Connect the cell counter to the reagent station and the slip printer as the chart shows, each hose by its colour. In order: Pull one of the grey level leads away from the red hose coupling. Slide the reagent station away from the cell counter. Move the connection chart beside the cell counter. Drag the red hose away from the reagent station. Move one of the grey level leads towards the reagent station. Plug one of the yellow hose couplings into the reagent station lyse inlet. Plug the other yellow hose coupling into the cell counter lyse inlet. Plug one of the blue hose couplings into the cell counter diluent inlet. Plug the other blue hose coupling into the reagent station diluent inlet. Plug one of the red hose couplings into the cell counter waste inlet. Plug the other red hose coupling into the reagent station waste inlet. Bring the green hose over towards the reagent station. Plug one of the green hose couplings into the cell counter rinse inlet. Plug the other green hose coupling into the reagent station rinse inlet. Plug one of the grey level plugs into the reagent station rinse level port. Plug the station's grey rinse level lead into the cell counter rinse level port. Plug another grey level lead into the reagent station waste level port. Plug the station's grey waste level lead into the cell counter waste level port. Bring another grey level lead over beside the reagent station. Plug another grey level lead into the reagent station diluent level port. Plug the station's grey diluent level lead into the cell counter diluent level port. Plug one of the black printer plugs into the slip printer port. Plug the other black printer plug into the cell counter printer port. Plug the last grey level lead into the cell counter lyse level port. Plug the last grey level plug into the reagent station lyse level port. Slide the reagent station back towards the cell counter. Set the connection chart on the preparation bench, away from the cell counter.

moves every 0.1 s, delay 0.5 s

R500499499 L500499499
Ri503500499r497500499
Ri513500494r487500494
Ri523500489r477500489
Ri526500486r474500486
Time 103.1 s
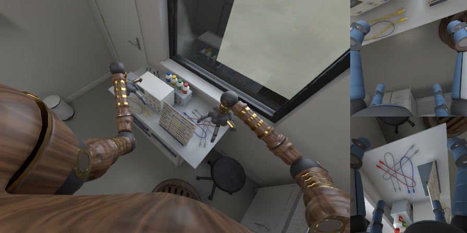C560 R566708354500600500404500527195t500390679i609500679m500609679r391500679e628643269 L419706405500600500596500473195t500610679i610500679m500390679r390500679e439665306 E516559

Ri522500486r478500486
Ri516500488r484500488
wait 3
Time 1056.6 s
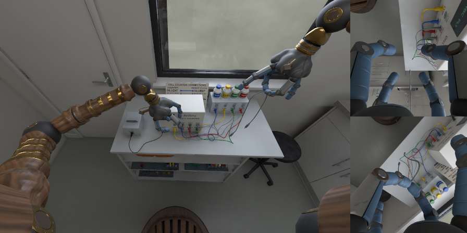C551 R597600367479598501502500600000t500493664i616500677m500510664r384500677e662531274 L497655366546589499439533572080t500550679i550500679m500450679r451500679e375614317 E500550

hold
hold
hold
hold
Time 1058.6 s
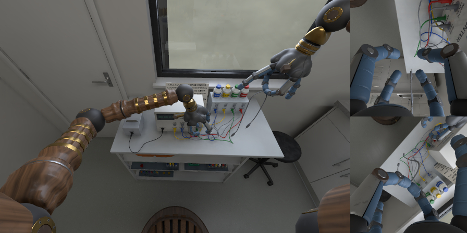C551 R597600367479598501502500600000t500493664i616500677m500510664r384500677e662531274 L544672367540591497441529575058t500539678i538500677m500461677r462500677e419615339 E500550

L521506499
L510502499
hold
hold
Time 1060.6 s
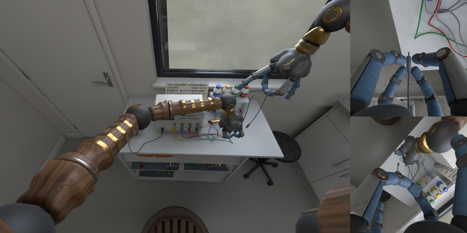C551 R596600367479598501502500600000t500493664i616500677m500510664r384500677e661531274 L589683367538592497443526578025t500525676i521500675m500480674r478500675e461613339 E500550

hold
hold
hold
hold
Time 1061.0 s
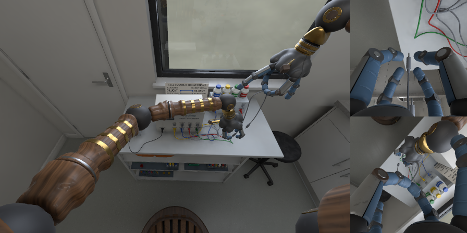C551 R596600367479598501502500600000t500493664i616500677m500510664r384500677e661531274 L589683367539592497443527578039t500530679i529500679m500471679r470500679e461613339 E500550

hold
L500498499500500498500
L502498498500500497500
L502499498500500496500
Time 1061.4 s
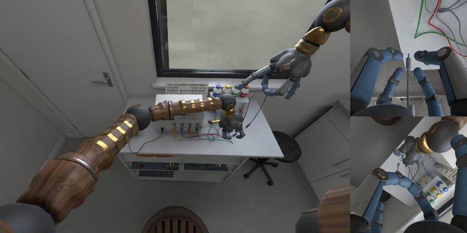C551 R596600367479598501502500600000t500493664i616500677m500510664r384500677e661531274 L589683367539592497443527578040t500530679i530500679m500470679r470500679e460613339 E500550

L502499498500500496500
Le500500500
L499499498500500499500
L499498499
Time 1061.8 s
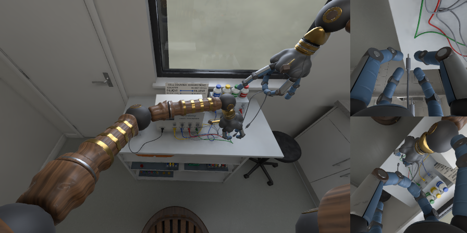C551 R596600367479598501502500600000t500493664i616500677m500510664r384500677e661531274 L589683367540591497443528578040t500530679i530500679m500470679r470500679e460614339 E500550

hold
hold
hold
hold
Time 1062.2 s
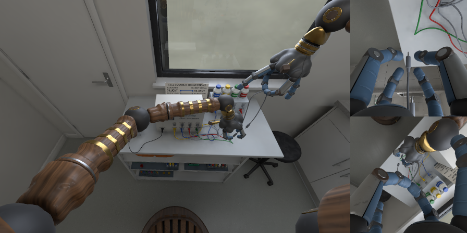C551 R596600367479598501502500600000t500493664i616500677m500510664r384500677e661531274 L590683367544590497444530578040t500530679i530500679m500470679r470500679e459615339 E500550

L499499498
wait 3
Lt500495500i495500500m500506500r505500500
hold
Lt500495500i495500500m500506500r505500500
Lt500495500i495500500m500506499r505500500
Lt500495500i495500500m500506499r505500500
Lt500495500i495500500m500506500r505500500
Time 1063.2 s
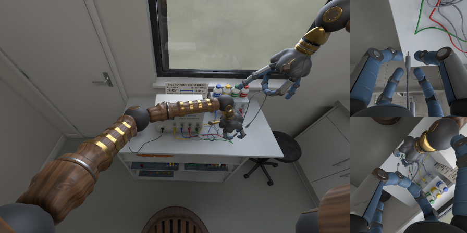C551 R596600367479598501502500600000t500493664i616500677m500510664r384500677e661531274 L590683366544590497445530578040t500530679i530500679m500470679r470500679e458615339 E500550

Lt500495500i494500500m500505500r506500500
Lt500495500i494500500m500505500r506500500
Lt500495500i494500500m500506500r506500500
Lt500495500i494500500m500506500r506500500
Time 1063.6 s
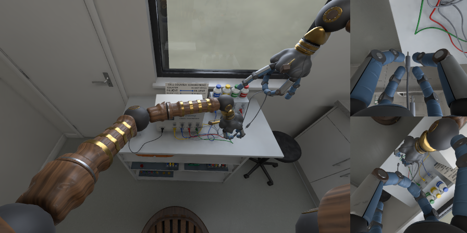C551 R596600367479598501502500600000t500493664i616500677m500510664r384500677e661531274 L590683366544590497445530578026t500523679i524500679m500478679r476500679e458615339 E500550

Lt500495500i494500499m500506499r506500499
Lt500500499i493500499m500501499r502499499
Lt500497497i494500496m500507496r506499496
Lt500493495i490500493m500512493r512499493
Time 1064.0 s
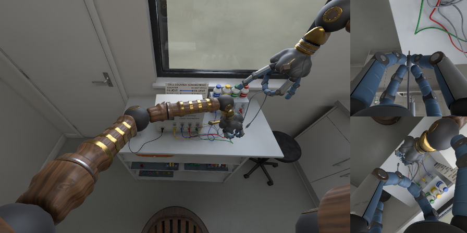C551 R596600367479598501502500600000t500493664i616500677m500510664r384500677e661531274 L590683366544590497445530578014t500517679i517500679m500484679r482500680e458615339 E500550

Lt500489494i485500490m500517490r518500490
Lt500490495
Lm499516491
hold
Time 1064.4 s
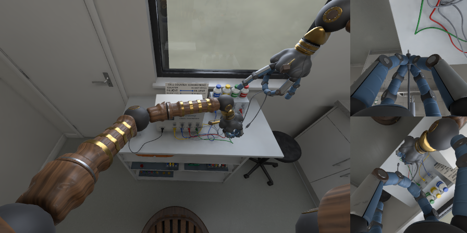C551 R596600367479598501502500600000t500493664i616500677m500510664r384500677e661531274 L590683366544590497445530578010t500515679i514500680m500485680r485500680e458615339 E500550

hold
R505506500500500499500 L492498499504503503500
R513513501 L485498498507507506500
R519519502500500498500 L483498498508509508500
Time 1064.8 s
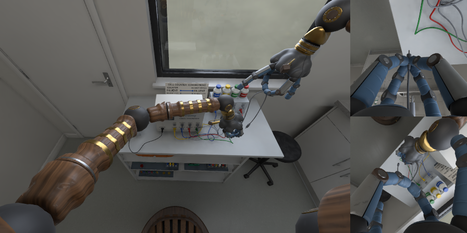C551 R596600367479598501502500600000t500493664i616500677m500510664r384500677e661531274 L590683366544590497445530578006t500513678i513500678m501487679r486500679e458615339 E500550

R522523503e504512500 L484498498508509508500
R524526503500500497500 L483499498508508508500
R524527503500500497500 L483498498509508508500
R523528504501500497500 L482498498509508508500
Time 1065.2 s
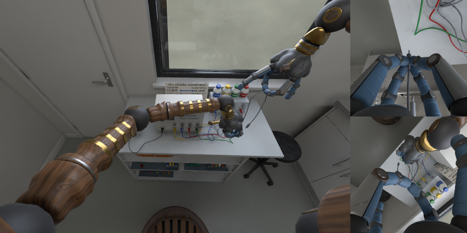C551 R598602367480598501502500600000t500493664i616500677m500510664r384500677e662533274 L588683366542591499446525580006t500513678i512500678m500487679r486501679e458613340 E500550

R522529504501500497500e502515505 L483498498508508508500
R521530504500500497500e501514506 L483499498508508508500e503486505
R520531505500500497500e501516508 L483499498508508508500
R518532505500500497500 L484499499508508508500
